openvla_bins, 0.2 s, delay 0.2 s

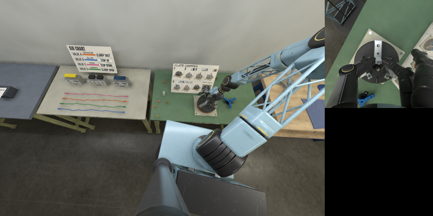R 412 -64 1031, -24 41 88, -43 -85 28, 11, tips 0 -19 175, 30 95 176, 0 15 178, -30 95 176. Camera 1072, 0 -38 -92

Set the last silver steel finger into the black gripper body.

128 130 132 128 128 128 0 128 128 128 128 128 128 128 128 128 128 128 128
